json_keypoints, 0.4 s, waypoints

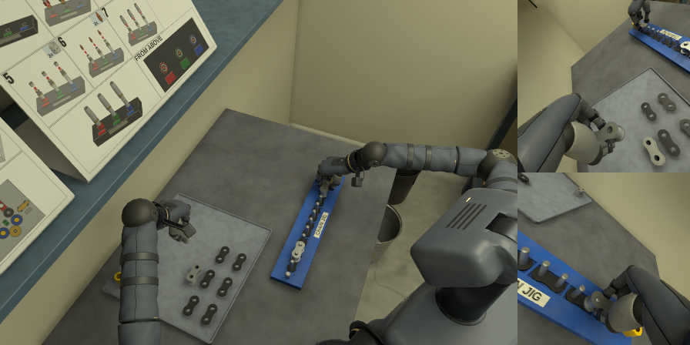R 591 -186 43, 6 3 -100, 81 58 6, 0, tips 15 38 124, 16 57 125, 7 45 63, -10 43 56, -22 42 51. L 581 301 163, 0 0 -100, -62 78 0, 2, tips 15 -32 124, 17 -52 125, 6 -45 63, -10 -43 56, -22 -42 51. Base. Camera -40 450 1056, 58 -35 -74, -51 -86 1
{"right": {"points": [584.3, -188.8, 163.2, 583.1, -191.4, 42.8, 599.3, -179.7, 44.1], "thumb": [15.4, 37.9, 123.8], "index": [16.4, 57.0, 124.6], "middle": [6.6, 45.1, 62.6], "ring": [-10.0, 43.1, 56.0], "little": [-22.1, 41.8, 50.6]}, "left": {"points": [580.9, 300.6, 283.5, 573.8, 309.3, 163.5, 587.3, 292.4, 163.5], "thumb": [15.3, -32.0, 123.8], "index": [16.6, -52.2, 124.9], "middle": [6.5, -45.1, 62.8], "ring": [-10.5, -42.7, 55.9], "little": [-22.0, -42.1, 51.0]}, "base": [0.0, 0.0, 0.000]}

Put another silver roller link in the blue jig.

{"right": {"points": [583.8, -188.9, 157.3, 582.4, -191.7, 36.9, 599.0, -179.8, 38.2], "thumb": [15.8, 45.0, 121.8], "index": [17.9, 47.4, 121.0], "middle": [6.6, 45.2, 62.6], "ring": [-10.2, 42.6, 55.8], "little": [-21.7, 41.8, 50.5]}, "left": {"points": [580.6, 300.6, 284.0, 574.0, 308.8, 164.1, 586.5, 293.1, 164.0], "thumb": [16.5, -40.1, 121.8], "index": [17.5, -44.4, 122.0], "middle": [6.5, -44.8, 63.1], "ring": [-10.7, -42.9, 55.5], "little": [-21.6, -42.1, 51.2]}}
